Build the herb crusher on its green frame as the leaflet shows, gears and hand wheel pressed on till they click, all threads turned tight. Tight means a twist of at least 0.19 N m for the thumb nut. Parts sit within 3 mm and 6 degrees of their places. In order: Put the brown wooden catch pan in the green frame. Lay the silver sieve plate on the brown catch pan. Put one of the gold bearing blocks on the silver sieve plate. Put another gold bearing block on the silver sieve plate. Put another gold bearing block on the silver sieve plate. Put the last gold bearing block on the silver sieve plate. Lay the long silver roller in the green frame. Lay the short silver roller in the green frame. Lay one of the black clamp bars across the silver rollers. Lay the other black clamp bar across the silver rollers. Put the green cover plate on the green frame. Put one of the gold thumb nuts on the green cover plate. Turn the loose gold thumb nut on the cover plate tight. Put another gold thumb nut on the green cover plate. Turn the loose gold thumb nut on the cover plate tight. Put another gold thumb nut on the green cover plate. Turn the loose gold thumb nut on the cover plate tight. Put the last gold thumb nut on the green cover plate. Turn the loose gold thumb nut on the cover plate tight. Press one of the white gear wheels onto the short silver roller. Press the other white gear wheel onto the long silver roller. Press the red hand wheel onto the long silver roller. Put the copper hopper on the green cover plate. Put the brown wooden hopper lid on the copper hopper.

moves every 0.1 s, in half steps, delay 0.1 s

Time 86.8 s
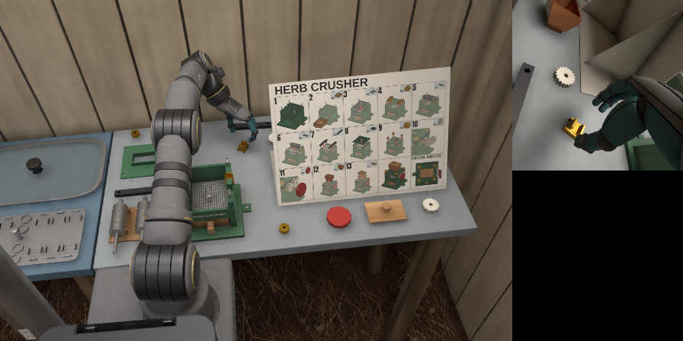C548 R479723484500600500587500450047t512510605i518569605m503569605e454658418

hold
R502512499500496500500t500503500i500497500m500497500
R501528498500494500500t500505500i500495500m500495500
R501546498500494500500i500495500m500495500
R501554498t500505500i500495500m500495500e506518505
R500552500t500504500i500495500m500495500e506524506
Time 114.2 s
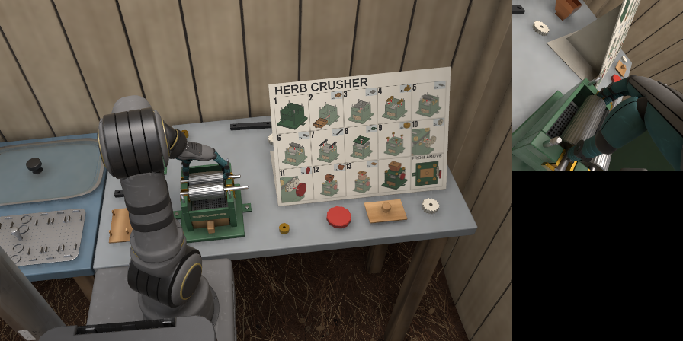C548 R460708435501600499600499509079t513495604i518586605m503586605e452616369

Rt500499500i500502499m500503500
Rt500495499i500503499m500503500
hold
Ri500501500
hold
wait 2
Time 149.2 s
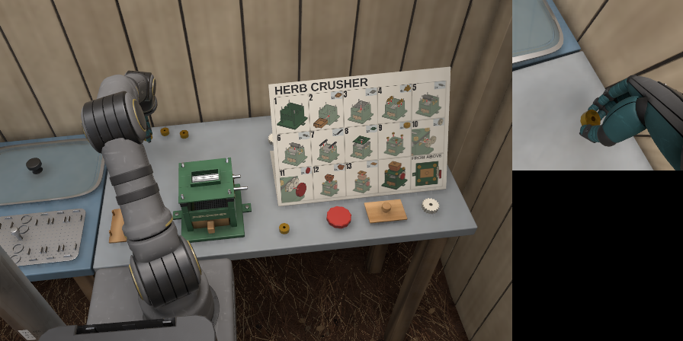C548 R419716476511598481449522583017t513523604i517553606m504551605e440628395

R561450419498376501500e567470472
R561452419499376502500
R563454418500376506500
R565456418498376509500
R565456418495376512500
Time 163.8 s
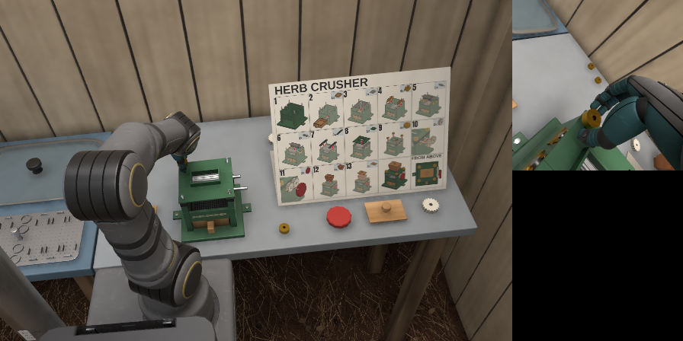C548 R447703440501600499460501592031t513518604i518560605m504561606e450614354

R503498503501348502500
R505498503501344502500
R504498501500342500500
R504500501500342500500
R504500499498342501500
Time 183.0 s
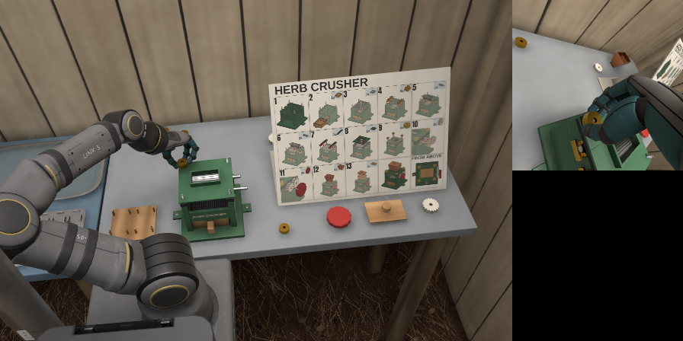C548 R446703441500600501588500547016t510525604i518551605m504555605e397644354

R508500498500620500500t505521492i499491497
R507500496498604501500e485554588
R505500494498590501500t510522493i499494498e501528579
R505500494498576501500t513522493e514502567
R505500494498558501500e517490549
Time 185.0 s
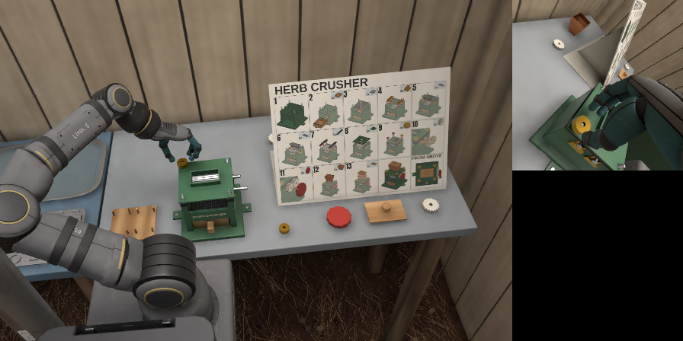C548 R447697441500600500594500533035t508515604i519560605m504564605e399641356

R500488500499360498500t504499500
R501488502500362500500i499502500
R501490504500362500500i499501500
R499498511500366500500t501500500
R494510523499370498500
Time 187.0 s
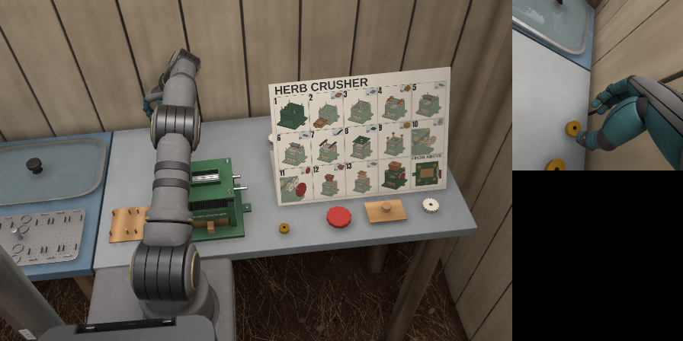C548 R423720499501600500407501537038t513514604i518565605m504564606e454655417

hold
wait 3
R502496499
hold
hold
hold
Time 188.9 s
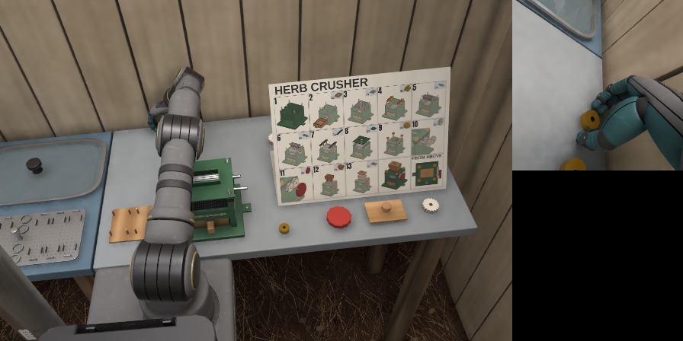C548 R422734501500600500407500537038t513514604i518565605m504564606e455664420

Rt500505500i500496500m500494499
R502502499
Ri500496500
Rt500504500i500496500m500495500
Ri500496500
R500498500t500503500i500496500m500496500
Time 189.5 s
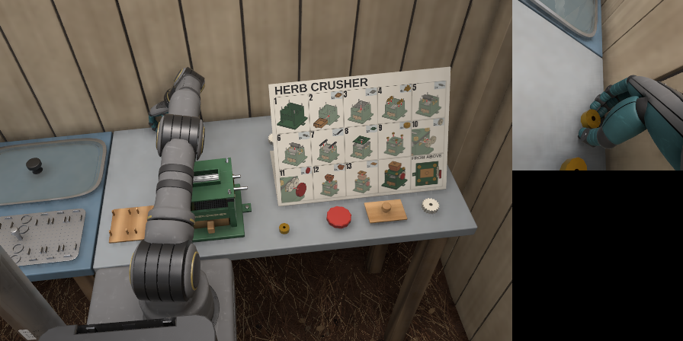C548 R423735501500600500407500537025t513520604i518559605m504556605e455664420

Rt500503500i500496500m500496500
Rt500504500i500496500m500495500
Ri500496500
Rt500501500i500499500m499500500
Rt500507499i500497499m500499499
Rt501513496i500493497m500497498
Rt501517495i500490497m501495498
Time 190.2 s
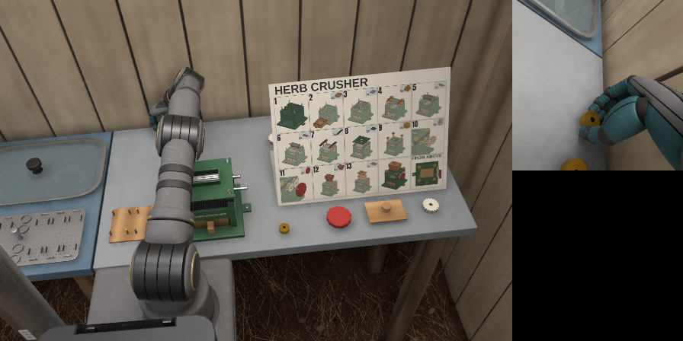C548 R422735501500600500407500537020t513522605i518555605m503553605e455664420

Rt501515495
R500500500t501510497i499493498
hold
hold
hold
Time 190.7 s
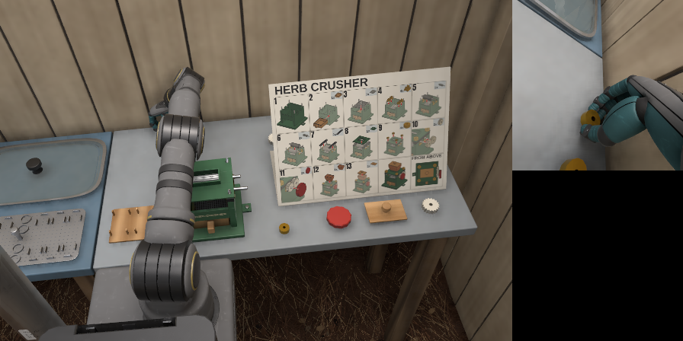C548 R422735501500600500407500537018t513523604i518554605m504553605e455664420

R517474480500492500500
R536446460500482500500
R563424431501470502500
R581418409501460502500t501512497i500492498
R593422393499452502500t501514496i500491497m500494498
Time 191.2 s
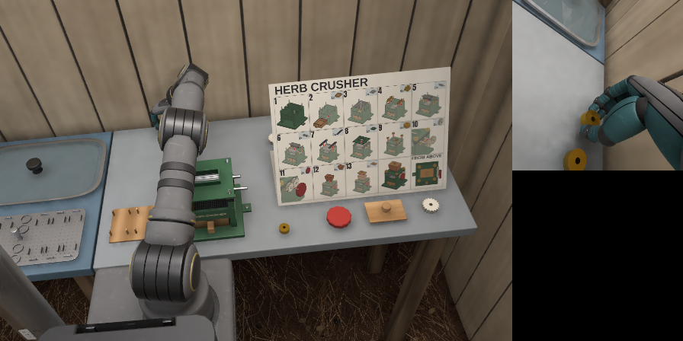C548 R428727494500600501404499527018t513523604i518554605m504553605e461652415

R597424387498448501500t501516496i499490497
R601426384498448501500
R601428384498448501500
R602430381498448501500
R602432381498446501500
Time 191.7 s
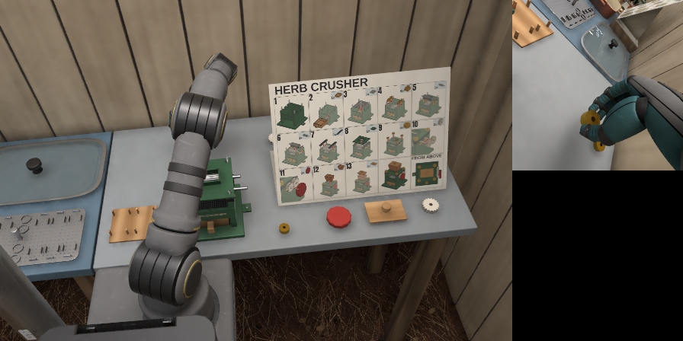C548 R448712472499600501400499493017t513524604i518554605m503553605e470636402

R604436381496446501500
R601440384496446501500
R592450395496452501500
R578462412498460499500
R551478441498472499500
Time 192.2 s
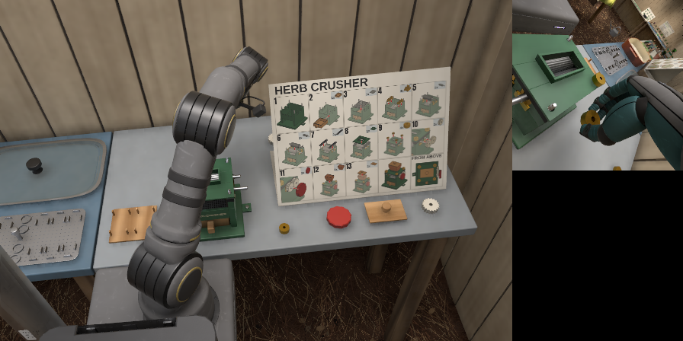C548 R469699447498600500410498456017t513524604i517554605m503553605e473628390

hold
R510496491498494501500
Rt500510497i500493498m500495498
R502500499498500501500
hold
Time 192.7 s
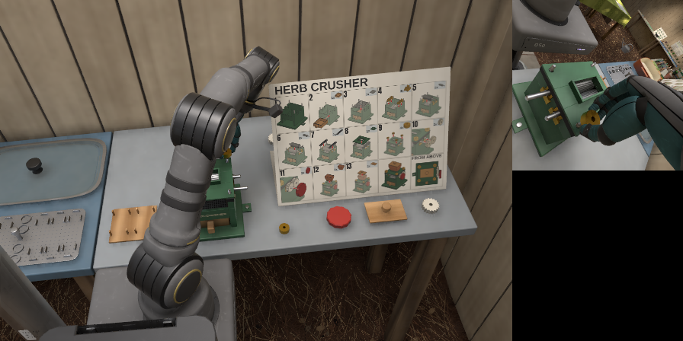C548 R473698443498600499414498450018t513523604i518554605m503553605e473627388

R500502500499500498500m501496498
R498508501501500498500
R498514501501500496500
R498518501501500498500
R500518500
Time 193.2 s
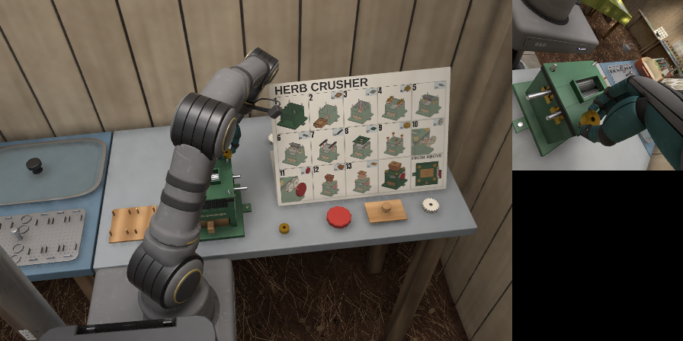C548 R472700443500600499413500450018t513523604i518554605m504553605e473627389

R501516502
R500514500
R500512500
R500508500t500512497
Rm500495498
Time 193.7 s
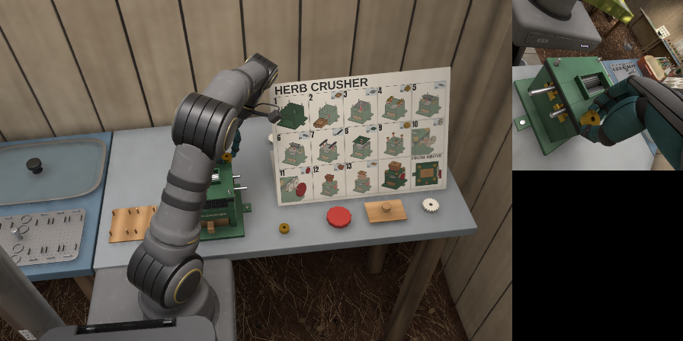C548 R472703443500600500413500450018t513523604i518554605m504553605e474627389

Rt501513496i499492498
Rt501515495i499491497m500494498
Rt502516495
Ri499490497
R500502500500504500500
R500502500500528500500
R501502502500558500500
R501502502500596500500
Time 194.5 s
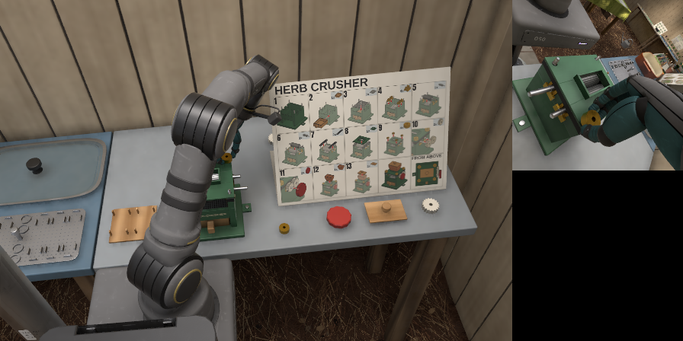C548 R472703443500600500406500466017t513523604i518554605m503552605e473626387

R501502502500626500500
R501502502500644500500
R501502502500652500500
R501502502500656500500
R502502501500656500500
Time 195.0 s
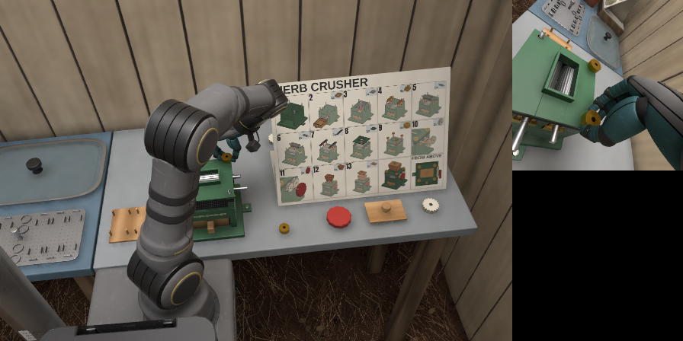C548 R472703443500600500415500552017t513523604i518554605m503552605e464617372

R502502501500656500500
R502502501500652500500
R502502501502638499500
R502502499502622499500e422502457
R502500501502610499500
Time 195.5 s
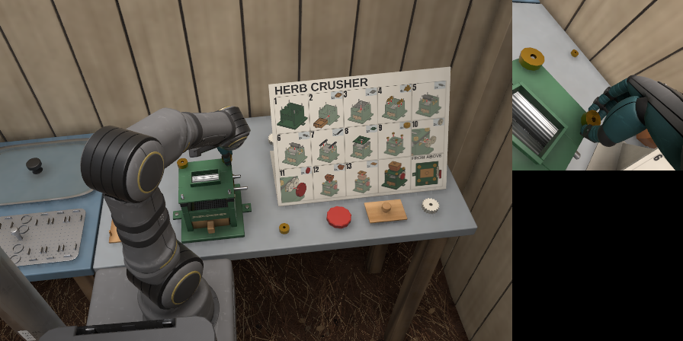C548 R472703443500600499501501600017t512524604i518554605m503552605e448615357

R502498501502608499500
R502498501501608498500e338546530
R502500501499614498500
R502502501498626499500
R502504499498640501500
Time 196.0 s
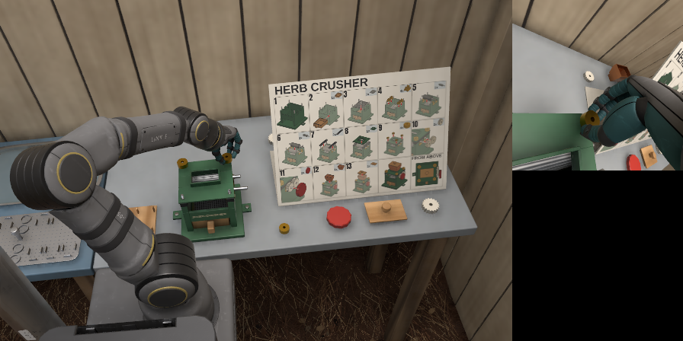C548 R473702443500600500571500570017t512523604i518554605m503552605e417625362

R502504499500650500500
R502504499499654498500
R502502499499656498500
R502502499499648498500
R501502498500630500500e538544604
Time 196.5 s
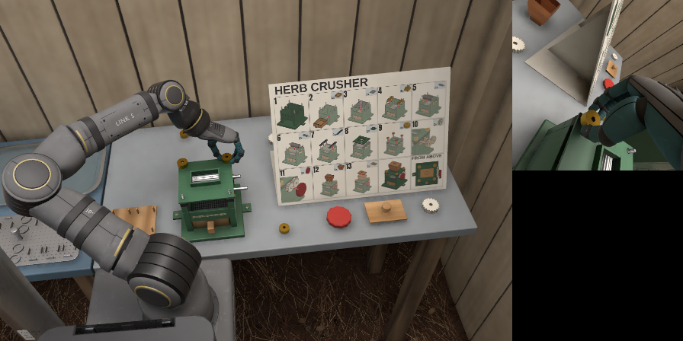C548 R473703443500600500596500471017t512523604i518554605m503552605e400653385

R501502498500600500500e544516577
R502500499500562500500
hold
hold
hold
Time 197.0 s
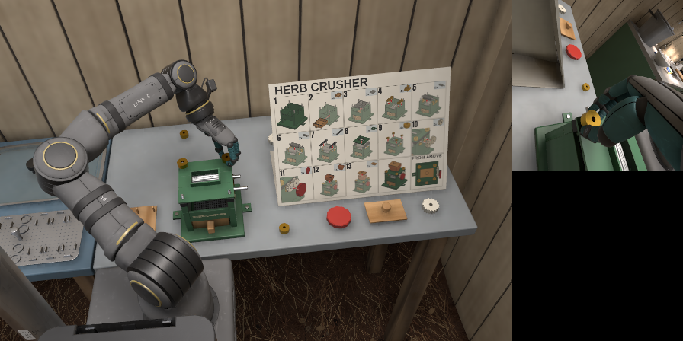C548 R473703443501600499573499432017t512523604i517554605m503551604e406655396

hold
Rt502511497i500494498m500498499
R500498500501494502500t500503500i500499500m500499500
R500498500501472502500t500499500i500501500m500501500
R501498502501442502500t500499500i500502500m500502500
R501498502501402502500t500499500i500502500m500503500
R501498502501374502500t500498500i500502500m500503500
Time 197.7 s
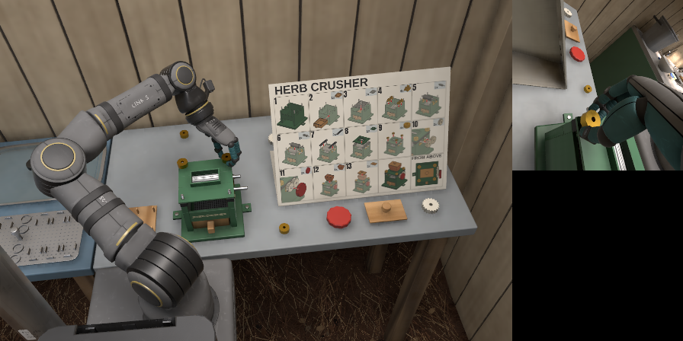C548 R473703443500600499584499446021t512521604i518555605m503553605e403652390

R501496502501356502500t500496500i500504500m500507500
R500496500502348499500i500504500
R500498500502346499500t500498500
R498498501502348499500i500502500
R500500500502362499500
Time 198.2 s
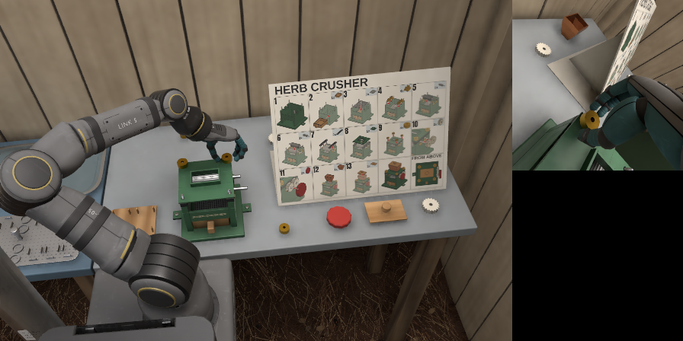C548 R473702443500600499591500542030t512517604i518560605m503560605e411630365

R500504500500376500500
R502508499500390500500e666434454
R501510498498396499500e641462476
R504508499499400498500e607480495
R502506499499398498500
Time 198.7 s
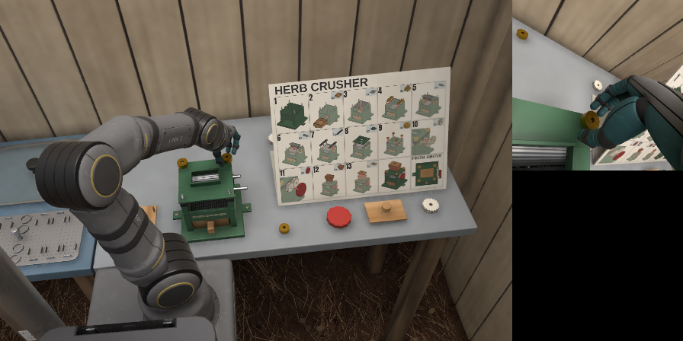C548 R472702443500600500528500596031t512517604i518561605m503560605e443615355

R502504501500384500500
R503500503500366500500
R503498503502354501500
R504498501502348501500
R504498499501346502500
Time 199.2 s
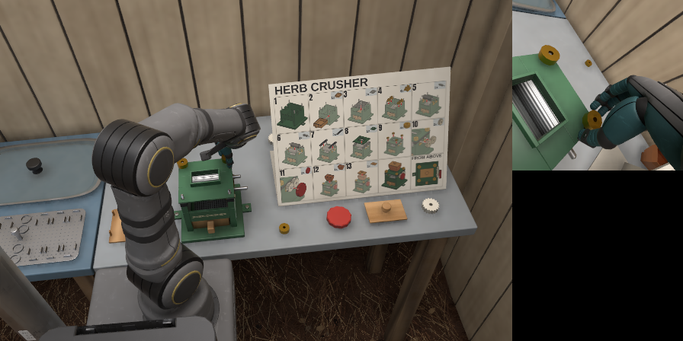C548 R472703443501600500436501576031t512517604i518561605m503560605e459615367

R504500499500346500500
R504500499498346501500
R504500501498350501500
R504500501498368501500
R504498501498394501500
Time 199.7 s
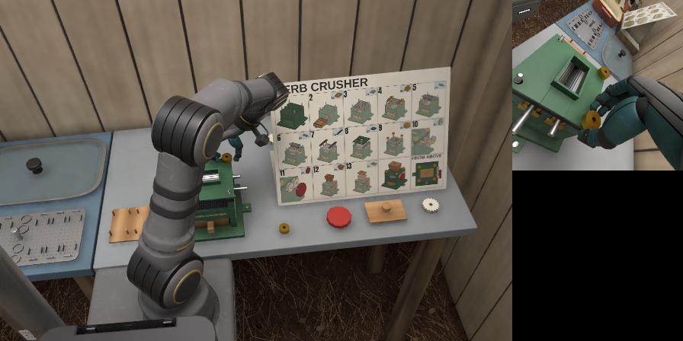C548 R472703443500600500402500481031t512517604i518561605m503560605e471624385

R502498499500432500500
hold
R500500500
hold
hold
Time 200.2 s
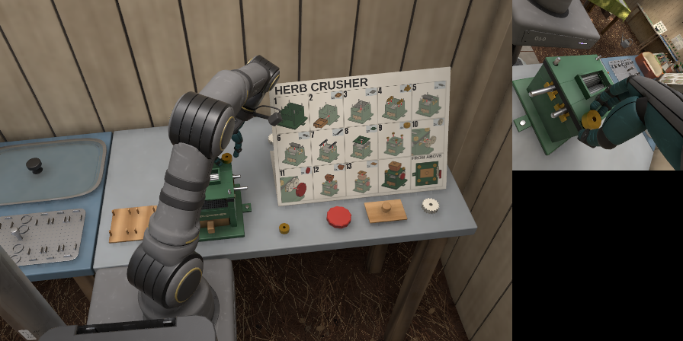C548 R473703443500600500412500453031t512517604i518561605m503560605e473627389

R501500502500504500500t500506500i500496500m500496500
R500500500500506500500
R500500500500508500500i500496500
R500500500500510500500t500505500i500496500m500496500
R500500500500512500500t501500500i500496500m500496500
R500500500500518500500i500496500m500496500
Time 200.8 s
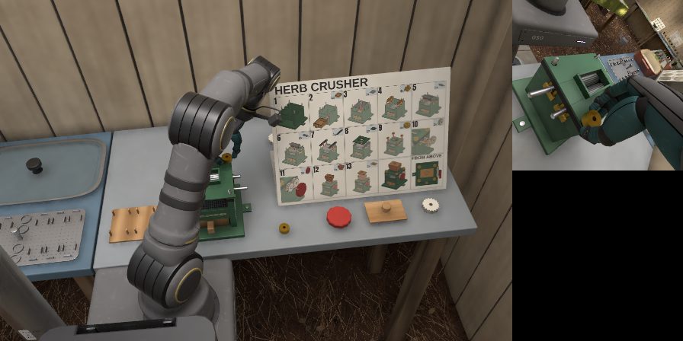C548 R473703443500600500410500457021t512522605i518556605m503556605e472626388

R500500500500536500500i500501500m500496500
R500500500500562500500t501506499i500498499m501500500
R502500501500596500500t501512497i500495498m501499499
R501500502500622500500t501516496i499490497m501496498
R501498502500640500500m500494498
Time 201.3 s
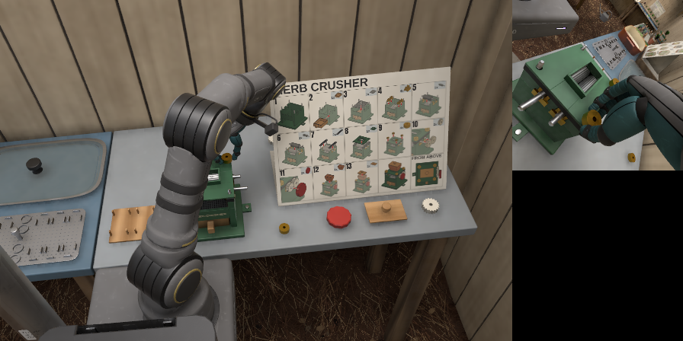C548 R473703443500600500400500495018t513524604i518554605m504555605e470622381

R501498502500646500500t501512497i499492498m500495498
R501498502500648500500t501514496i500491498m500495498
R501498502500648500500
R502498501500648500500
R502498501500646500500i499492497
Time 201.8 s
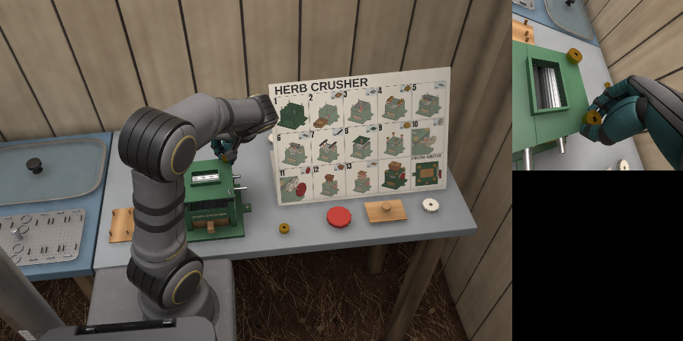C548 R472703443500600499444501583017t513524604i518553605m504554605e456615363

R502498501502634499500e424498442
R502498501501618498500
R502496501503606497500
R501494504501602498500
R503496503502602499500e343548533
